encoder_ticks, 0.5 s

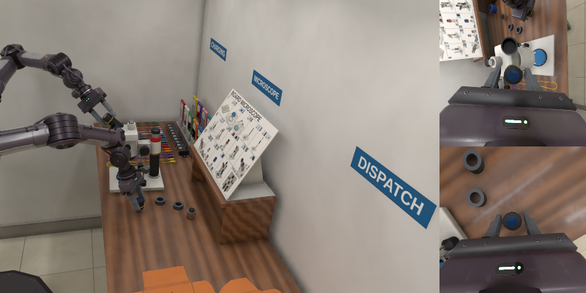R joints 104 3 -129 72 -61 2 10, 620 -78 41, 33 -19 -93, -50 -87 0, 48. L joints 139 71 -120 126 -52 2 -141, 522 185 294, 62 -38 -69, -67 21 -71, 51. Torso joints 655. Base. Camera 438 -1307 942, 33 83 -45, 94 -31 11
3233,2085,585,2869,1350,2074,2166,48,3633,2850,688,3485,1451,2075,439,51,655,0,0,2048

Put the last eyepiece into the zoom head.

3250,2091,593,2879,1338,2082,2164,20,3634,2851,688,3486,1450,2075,440,51,655,0,0,2048
